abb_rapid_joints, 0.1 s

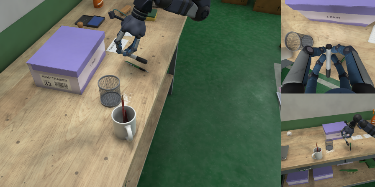R joints 47 -19 144 -4 -98 170, 188 -199 127, 30 -34 -89, -77 47 -44, 20, tips 0 -17 146, 20 2 146, 2 19 145, -16 -1 145. Torso joints 532. Base. Camera 953 114 698, -68 -21 -70, -30 95 0
MoveAbsJ [47.2,-19.1,144.0,-3.9,-98.0,169.9], vmax, fine, tool0;
g_MoveTo 19.9;
Set_thumb [0.0,-16.9,146.1];
Set_index [19.6,1.8,145.5];
Set_middle [2.3,19.0,145.2];
Set_ring [-16.4,-1.1,145.2];
Set_torso [532.1];
Set_base [0.0,0.0,0.0];

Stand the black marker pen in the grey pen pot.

MoveAbsJ [39.9,-17.5,144.1,-1.2,-89.1,163.8], vmax, fine, tool0;
g_MoveTo 4.9;
Set_thumb [1.0,-9.9,142.1];
Set_index [9.6,-7.2,141.1];
Set_middle [-5.7,9.0,141.2];
Set_ring [-7.4,6.9,141.2];
Set_base [0.0,0.1,0.0];
